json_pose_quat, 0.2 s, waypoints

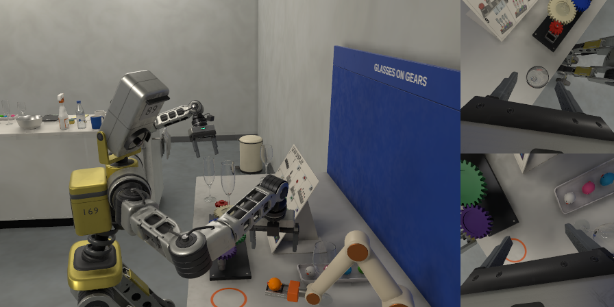R 431 -335 142, 11 23 -97, 89 -46 0, 107. L 411 353 215, 9 -49 -87, -98 -18 1, 76. Base. Camera 5 -1307 769, 28 91 -31, 95 -30 -2
{"right": {"position": [0.431, -0.335, 0.142], "rotation": [0.069, -0.846, -0.517, -0.109], "gripper": 0.107}, "left": {"position": [0.411, 0.353, 0.215], "rotation": [0.167, 0.743, -0.617, 0.197], "gripper": 0.076}, "base": [0.000, 0.000, 0.000]}

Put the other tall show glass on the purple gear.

{"left": {"position": [0.412, 0.344, 0.188], "rotation": [0.163, 0.742, -0.618, 0.202]}}
